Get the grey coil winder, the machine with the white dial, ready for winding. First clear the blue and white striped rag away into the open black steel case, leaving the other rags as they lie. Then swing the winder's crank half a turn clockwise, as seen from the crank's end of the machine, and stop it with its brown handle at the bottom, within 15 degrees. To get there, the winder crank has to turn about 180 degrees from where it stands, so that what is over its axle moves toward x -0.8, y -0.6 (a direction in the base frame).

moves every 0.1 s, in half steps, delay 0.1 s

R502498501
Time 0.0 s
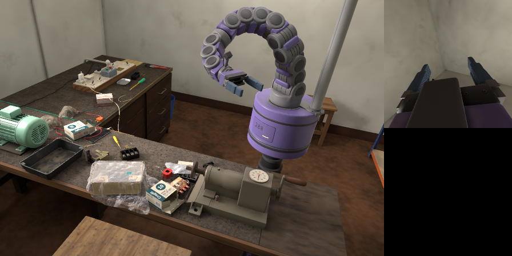C532 R564604489556507417583498556094e552565584

R502498501 B498496500
B492486500
B484473500
B477461500
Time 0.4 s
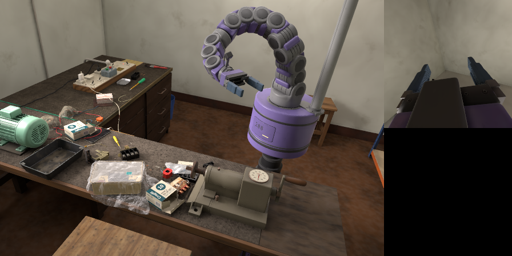C532 R565604491556508418583498556094e551565587

B473454500
B471452500
B473456499
B477464499
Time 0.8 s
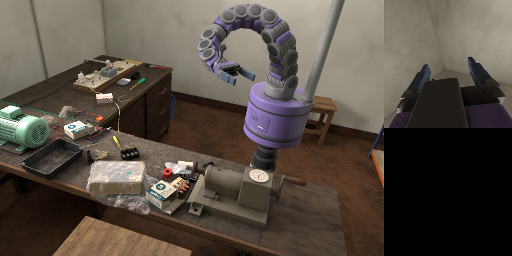C532 R561604518556507417583498556094e549565610

B484475500
B492487500
hold
hold
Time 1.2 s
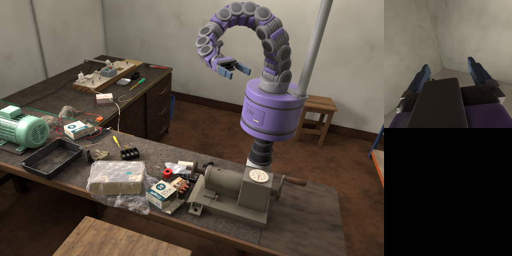C532 R560603530556507417583498556094e548565623

hold
hold
hold
hold
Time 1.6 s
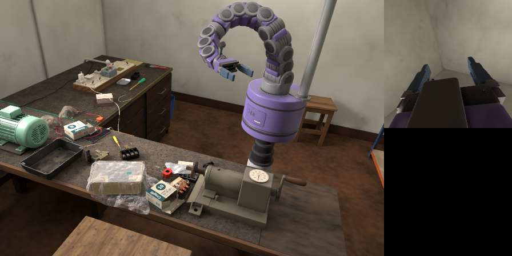C532 R561604527556508417583498556094e549565622

hold
hold
hold
hold
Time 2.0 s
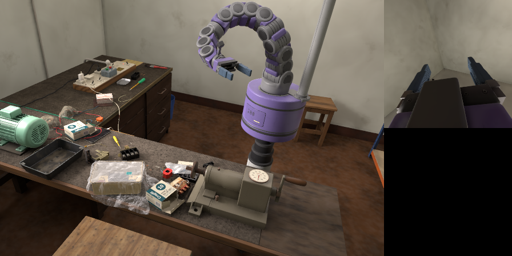C532 R560604528556507417583498556094e548565623

R503500499
R508510495502500504500
R513528489507498509500
R520546482512496514500
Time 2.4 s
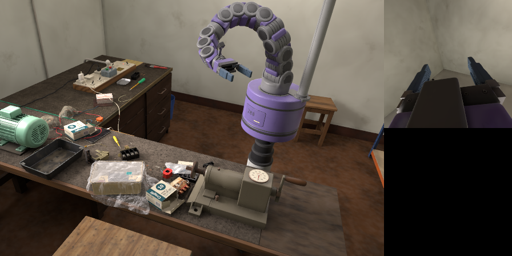C532 R561606527556509418583499556094e548565623

R524566475515494521500
R532584475519492527500
R536600479522490534500
R538612483525484540500
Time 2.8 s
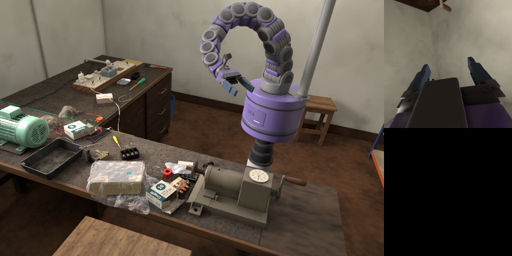C532 R566622522557529423579506561094e548565614

R537622489525480548500
R533626496524476554500
R526626507523470558500
R518620513521464562500
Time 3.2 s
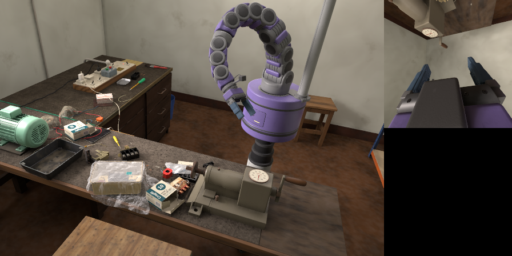C532 R574650520552562441562521576094e550565597

R509612517516458566500
R501602517514452567500
R493588515511448567500
R486574508508444568500
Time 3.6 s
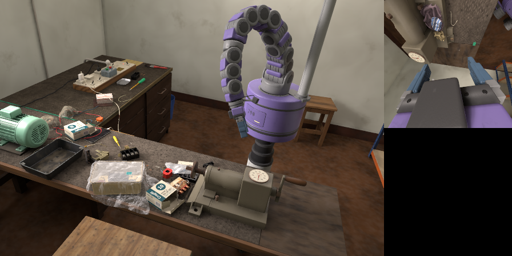C532 R575675523531588463519532593094e558566577

R485558498504442563500
R487544490502440559500
R491532480499440556500
R495520474495442551500
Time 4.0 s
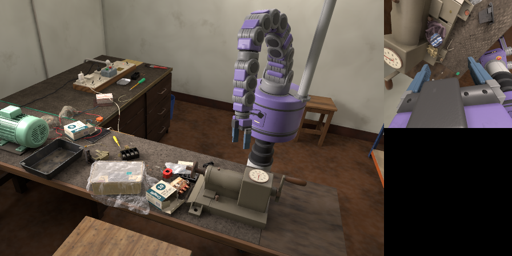C532 R572688522501596473462526589094e571569560

R501512471495444544500
R507506469494448538500
R512500468492456533500
R515498474493462526500e541514474
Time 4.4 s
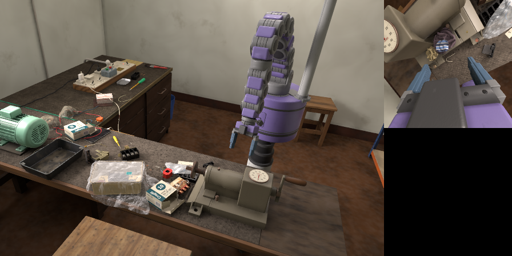C532 R573691514484593465423511563094e584573548

R515498479495470520500e530512481
R512498484496478514500e523510486
R510498492498486508500
R505496499498494503500
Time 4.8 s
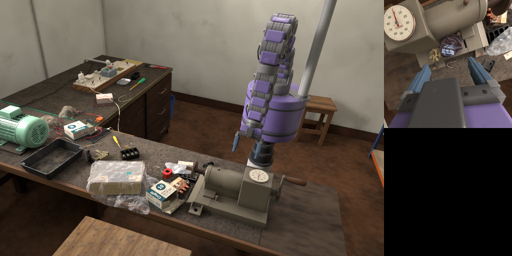C532 R575691509480589459411501546094e591575544

R501496503499498502500
hold
hold
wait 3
R501494505
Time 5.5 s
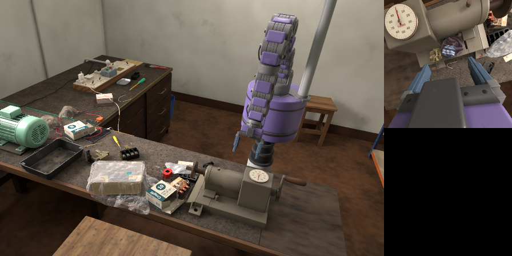C532 R576691509479588458410500544094e592576543

hold
R500496504
hold
hold
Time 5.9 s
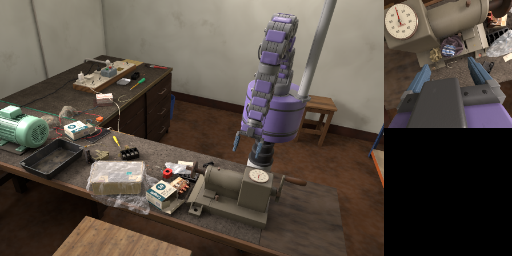C532 R576691509479588458410500544094e592575544

R493512496500500500481
R484530488500500500462
R474550482
R468558476500500500460
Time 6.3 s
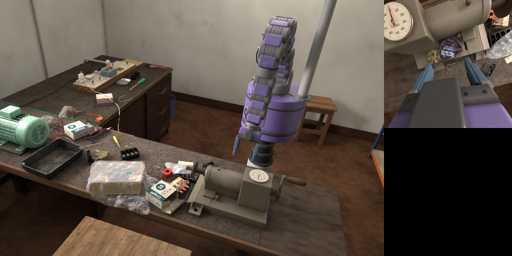C532 R573696507480589458410500544075e590579542

R465562472497500501467
R466562475497500501460
R468558476499500502466
R471552478
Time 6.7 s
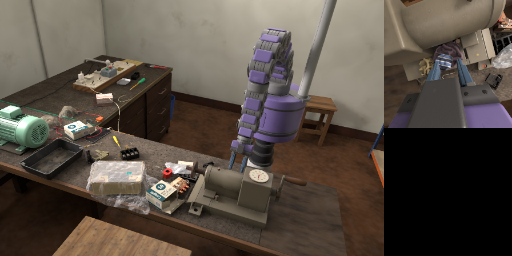C532 R566711501480588458410500544039e582593536

R481540484
R488526488
R493518491
R495516492
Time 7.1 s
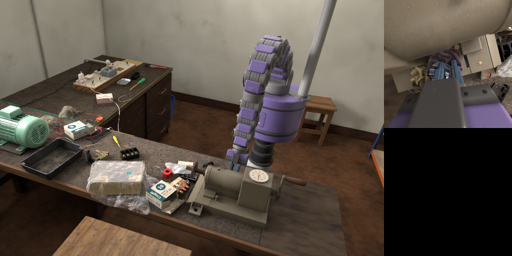C532 R562720497479588458410500543018e578603532

R498508496
hold
R500494500498500499482
hold
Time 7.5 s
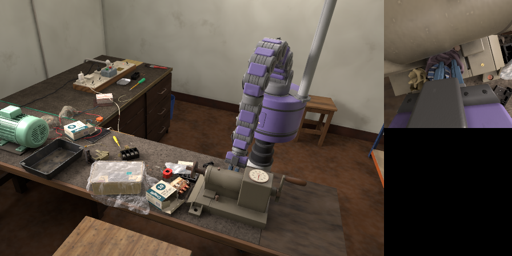C532 R562722496479588458410500543018e578606531

hold
hold
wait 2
R501496503
R501484503
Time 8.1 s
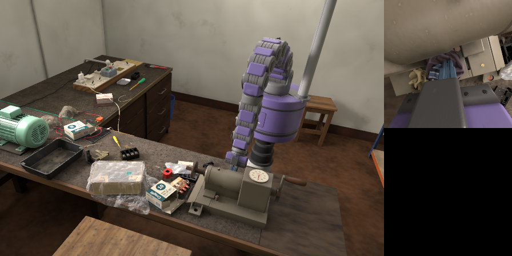C532 R561722496480588457410500544001e577606532

R501468503
R501456503
R501452503
R501456503
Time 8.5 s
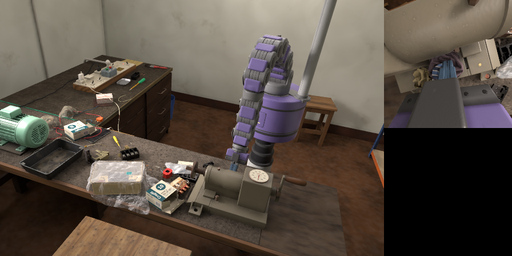C532 R561717496480588457410500544001e578601533

R501466503
R502484504
hold
R501498503
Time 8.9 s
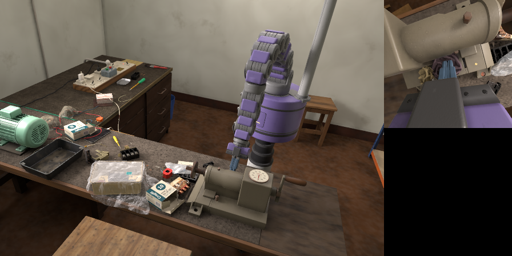C532 R561709496480588457410500544001e579594535

hold
hold
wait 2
R498482511
R495466520
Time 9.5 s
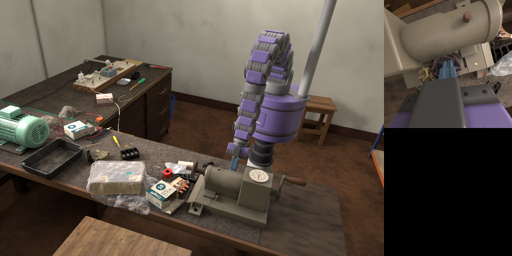C532 R561709496480588458410500543001e579594535

R487450534
R473442545500504500500
R457452549499516497500
R443470548500528493500
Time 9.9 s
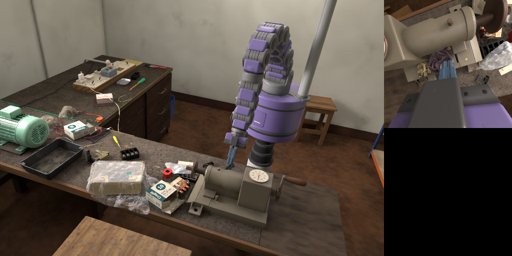C532 R557699504479588458411500546001e576585542

R432486548498532492500
R428494550500534493500
R425496551500534493500
R425496548500534493500
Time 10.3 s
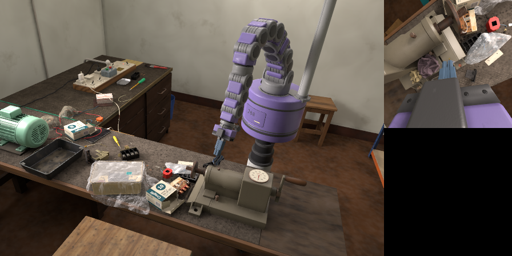C532 R542696514475589463425506566001e567582551

R424494550500534493500
R426494549499534495500
R432496548499532495500
R438496542499528495500
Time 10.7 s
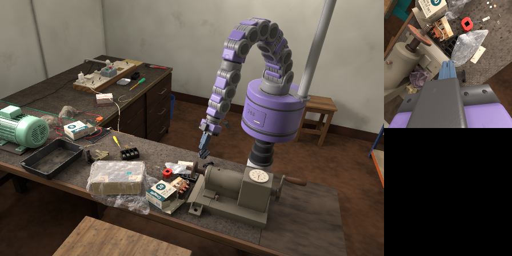C532 R525696525471591469445510583001e557581559

R453494532499520497500
R471494522499514497500
R487496511
hold
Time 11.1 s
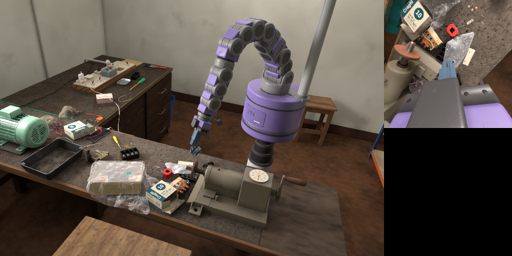C532 R516696531470591473458513590001e551581563

hold
hold
hold
hold
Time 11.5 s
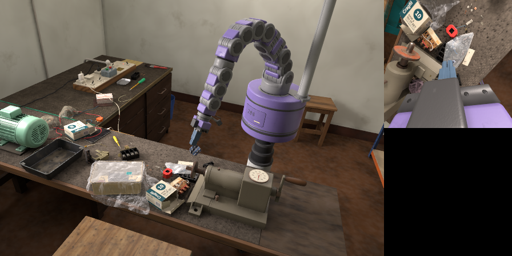C532 R516696531470591473457513590001e551582563

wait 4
B501498500
B504494500
B509489500
B514483500
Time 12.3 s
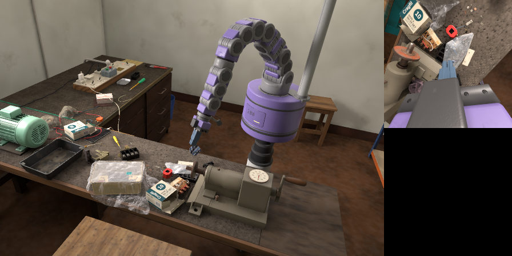C532 R515696531469591473457512590001e550582564

B519476500
R497498505 B523471500
B527467500
B531463500
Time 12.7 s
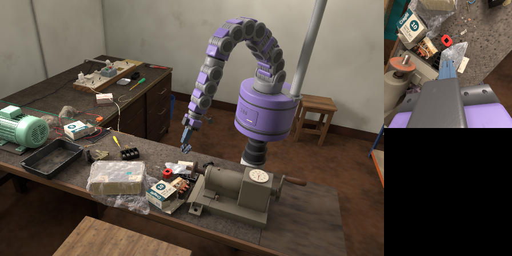C532 R503696534470591473457512590001e537582568

B535459500
B537455500
B539451500
B541449500
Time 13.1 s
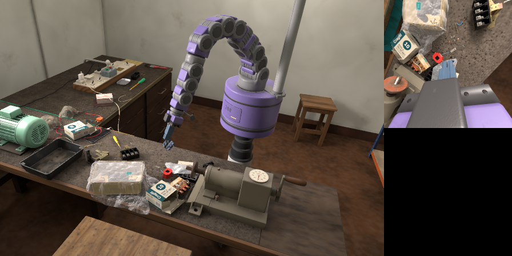C532 R480696540470591473457512590001e514582574

B543448500
B545446500
B545446500
B544446500
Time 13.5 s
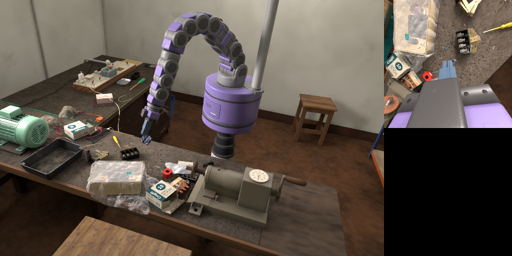C532 R451696548470591473457513590001e486582582

B544446500
B543448500
B541450500
B539453500
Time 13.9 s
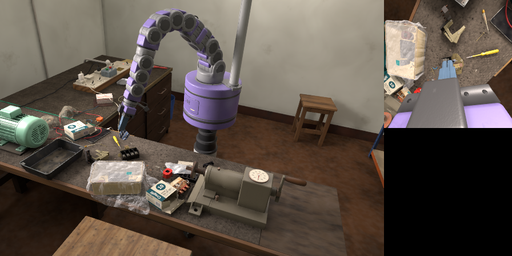C532 R425696556470591473457513590001e456582589

B536456500
B533459500
B530463500
B526468500
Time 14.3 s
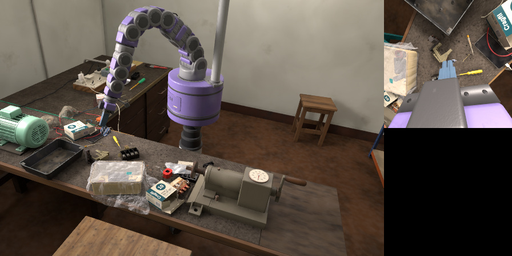C532 R397696563470591473457513590001e432582596

B522474500
B517479500
B513484500
B508490500
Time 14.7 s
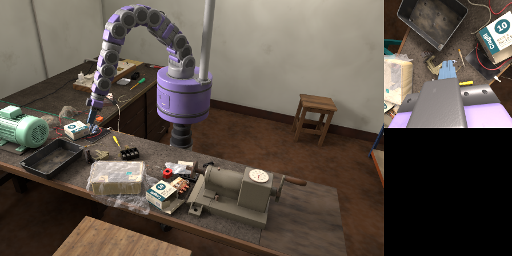C532 R381696568470591473457513590001e417582600

hold
hold
hold
hold
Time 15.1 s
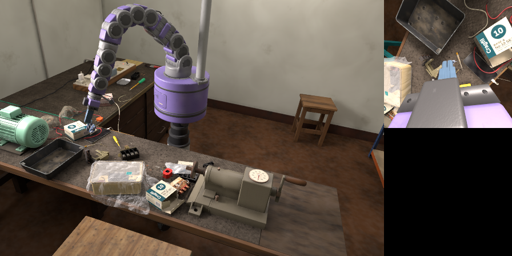C532 R378696569470591473457513590001e414582601

hold
hold
hold
hold
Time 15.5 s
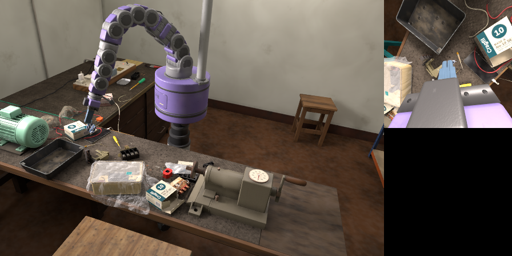C532 R379696568470591473457513590001e414582601

R487500490
R473504475
R456512457500502500500
R440516445
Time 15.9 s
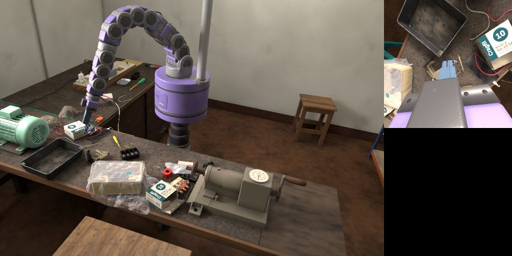C532 R375696565470591473457512590001e412583599

R430516437499502502500
R428518433499504502500
R427522431
R433532437
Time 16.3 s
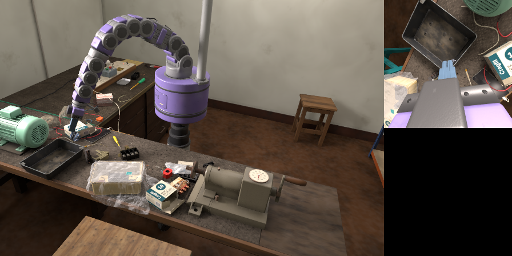C532 R361701551469591474459512591001e407593589

R445546451497502501500
R459560464
R472574476
R480576486499500502500
